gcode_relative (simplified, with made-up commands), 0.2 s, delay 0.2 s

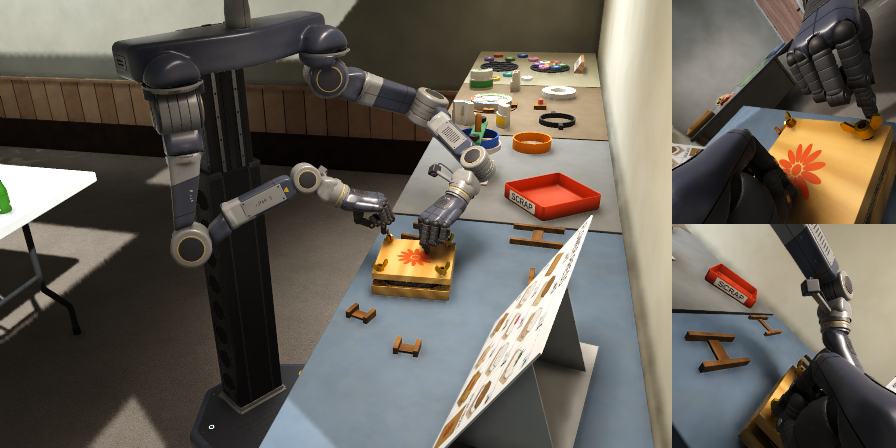R 333 155 936, 21 27 -94, 57 74 34, 0, tips 21 44 80, 17 48 125, 6 44 75, -10 40 66, -22 39 60. L 460 175 919, 0 -25 -97, -3 97 -25, 0, tips 21 -44 80, 19 -40 121, 6 -44 74, -10 -40 67, -22 -39 60. Base. Camera 1378 -848 1658, -70 57 -44, 65 76 -5

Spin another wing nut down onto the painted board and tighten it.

T1 G91 G1 X12.6 Y10.9 Z0.6
